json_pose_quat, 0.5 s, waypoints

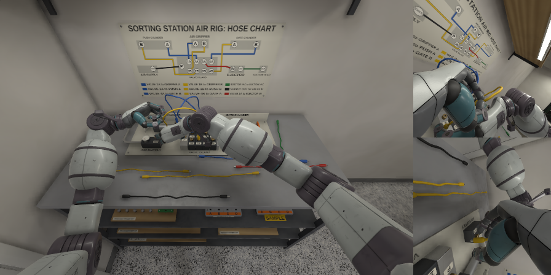R 679 172 114, 64 29 -71, -40 91 1, 34, tips 21 31 153, 34 86 154, 9 86 154. L 652 176 233, -33 -92 -20, -91 37 -21, 0, tips 24 -47 134, 28 -65 136, 9 -56 79. Base. Head 0 45. Camera 118 0 665, 71 0 -71, 0 -100 0
{"right": {"position": [0.679, 0.172, 0.114], "rotation": [0.373, -0.188, 0.904, 0.085], "gripper": 0.034, "thumb": [0.021, 0.031, 0.153], "index": [0.034, 0.086, 0.154], "middle": [0.009, 0.086, 0.154]}, "left": {"position": [0.652, 0.176, 0.233], "rotation": [0.474, 0.376, -0.677, 0.419], "gripper": 0.000, "thumb": [0.024, -0.047, 0.134], "index": [0.028, -0.065, 0.136], "middle": [0.009, -0.056, 0.079]}, "base": [0.000, 0.000, 0.000], "head": [-0.001, 0.785]}

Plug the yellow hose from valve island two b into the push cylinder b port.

{"right": {"position": [0.680, 0.172, 0.115], "rotation": [0.350, -0.187, 0.914, 0.085], "gripper": 0.021, "thumb": [0.021, 0.038, 0.153], "index": [0.034, 0.077, 0.154], "middle": [0.009, 0.079, 0.154]}, "left": {"position": [0.652, 0.175, 0.233], "rotation": [0.475, 0.376, -0.677, 0.418], "thumb": [0.028, -0.070, 0.120], "index": [0.033, -0.044, 0.121], "middle": [0.009, -0.055, 0.079]}}
